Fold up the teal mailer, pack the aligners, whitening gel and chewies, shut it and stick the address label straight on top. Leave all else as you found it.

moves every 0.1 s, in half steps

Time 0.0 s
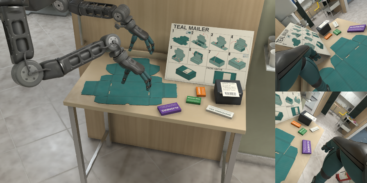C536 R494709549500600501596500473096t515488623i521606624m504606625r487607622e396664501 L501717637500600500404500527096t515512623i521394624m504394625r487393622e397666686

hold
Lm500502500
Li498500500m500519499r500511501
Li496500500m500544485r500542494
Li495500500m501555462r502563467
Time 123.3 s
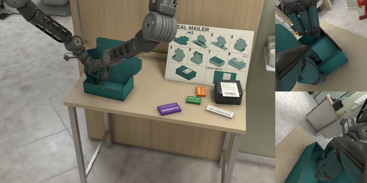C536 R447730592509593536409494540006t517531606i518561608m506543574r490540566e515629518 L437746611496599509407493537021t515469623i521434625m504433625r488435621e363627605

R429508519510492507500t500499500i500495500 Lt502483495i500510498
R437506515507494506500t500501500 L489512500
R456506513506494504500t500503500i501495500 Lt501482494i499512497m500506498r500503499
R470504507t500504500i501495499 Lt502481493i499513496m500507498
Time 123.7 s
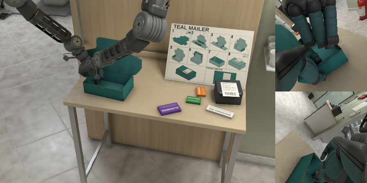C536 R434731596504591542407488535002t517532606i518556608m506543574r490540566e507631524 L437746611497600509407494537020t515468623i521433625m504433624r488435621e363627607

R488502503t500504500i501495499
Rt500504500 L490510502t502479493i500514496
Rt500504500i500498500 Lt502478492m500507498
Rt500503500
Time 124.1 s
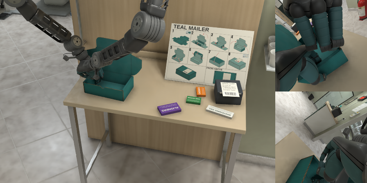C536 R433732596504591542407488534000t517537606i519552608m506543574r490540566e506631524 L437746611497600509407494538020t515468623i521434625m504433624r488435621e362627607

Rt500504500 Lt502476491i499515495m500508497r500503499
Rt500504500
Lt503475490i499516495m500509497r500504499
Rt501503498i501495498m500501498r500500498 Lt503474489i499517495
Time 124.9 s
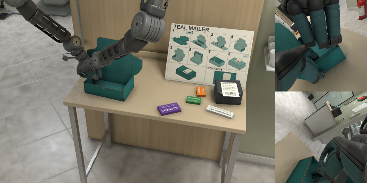C536 R433732596504591542407488534000t518540606i520551608m506543571r490541563e506631524 L436747611496600509408493538004t515459621i521441623m504440623r488439620e362627607

Rr500501498 Lt503479491i499515495r500502500
Rt500502499i500498499m500500499 Lt503480492
L501506497t503481492i498513495
L504506498t502488496i499508497m500504499
L504504498501500502500t500498499i500501500m500501500r500499500
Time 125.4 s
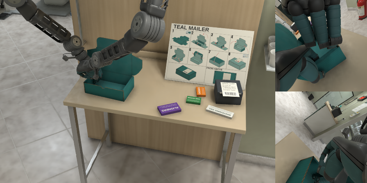C536 R432732596504591542407488534000t517540606i520551608m506543569r490542561e506631524 L436747611496599509408493538005t515461622i521441624m504441623r488440621e363627607

Ri500499499 L506504499t500501500i501498500m500498500r500498500
Rt500501499 L509502500501500502500t500502499i501496500m500496500r500496500
R500500500 L507502501t500499499i501499500m500499500r500499500
L504502500499502503500t500500499i500499500m500499500r500498500
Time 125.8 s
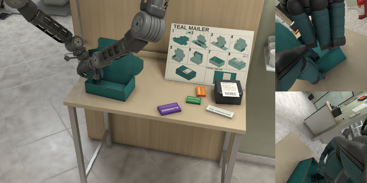C536 R433732596504591542407488534000t517539606i519551608m506543569r490542561e506631524 L437747611495599510408492538010t515463621i522438624m504438623r488438621e364627605

L502504499t500506502i499496501m500497502r499502501
L500504500501500502500t501500501i499500500m500498501
L499504498t502490498i499506499m500501500
L497502499500500500500t503476491i499513496m500506498
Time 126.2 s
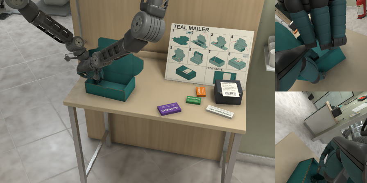C536 R433732596504591542407488534000t517539606i519551608m506543569r490542561e506631524 L437748611494599510408491538007t516461622i521439624m504437624r487439622e365628604

L497500503499502498500t503478491i499513496m500507498
L497500503498502496500t503477489i499515494m501506498r501506498
L496500502t503477489i500517494m501508498
Rt500502499 L496500502498500496500t503476488i500518493m501508497
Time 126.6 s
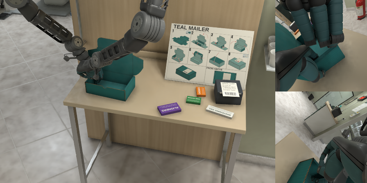C536 R433732596504591542407488534000t517539606i519551608m506543569r490542561e506631524 L437748611496599509408493539004t516459622i521440624m504440624r488441621e364628607

Ri500498499 Lm500508497
L498500501499500498500t502474487
L499500498499502498500
hold
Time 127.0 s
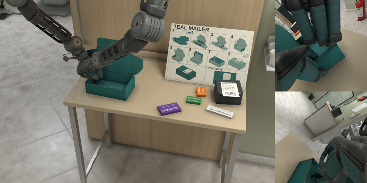C536 R433732596504591542407488534000t517539606i519551608m506543569r490542561e506631524 L437748611498600508408495540004t517459622i521440624m504440624r488441621e363627609

hold
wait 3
R503502501
R508504503
R512508503
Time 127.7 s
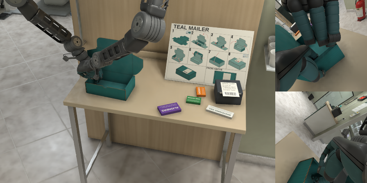C536 R433732596504591542407488534000t517539606i519551608m506543569r490542561e506631525 L437748611498600508408495540004t517459622i521440624m504440624r488441621e363628610

R512510503
R510516502
R507520501
R505522502
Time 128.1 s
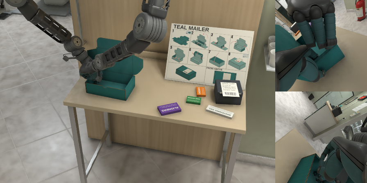C536 R436735597504591542407488534000t517539606i519551608m506543569r490542561e507633527 L437748611498600508408495540004t517459622i521440624m504440624r488441621e363628610

R504522500
R504520498
R509524496
R511526495
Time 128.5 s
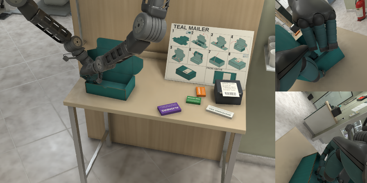C536 R435737597502590543407486534000t517539605i520550605m506543569r490542561e507633528 L437748611498600508408495540004t517459622i521440624m504440624r488441621e363627610

R511528495
R511528495 Lt501475487i499519492m500508496
Ri500499502
L500498500
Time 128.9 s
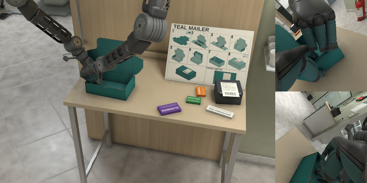C536 R436737597502590543407485534000t517539605i520550605m506543569r490542561e508634529 L437748611498600508408495540004t516458622i521440625m504440624r488441621e363628610

hold
Rt500502500i500500502
hold
R511528495
R511530495 L500502500
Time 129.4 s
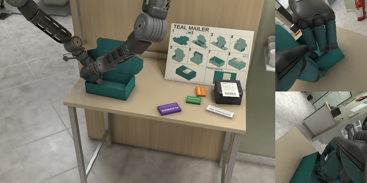C536 R436738598501590543407485534000t517539605i520551604m506543569r490542561e508634529 L436748611498600508408495540004t516458622i521440625m504440624r488441621e363628610

R513530494t500501500 L500504500
R513530494 L500506500
R515532493 L500508500
L500508500
L500510500
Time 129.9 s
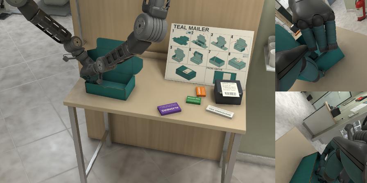C536 R435738598501590543407485534000t517539604i520551604m506543569r490542561e508634529 L437748612498600508408495540003t516458622i521440625m504440624r488441621e363628610

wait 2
R512524492 Lt501476488m501508497r500503499
R510516493
R504502494
R504486494 L500508500500498500500t500479490i499516494r500502500
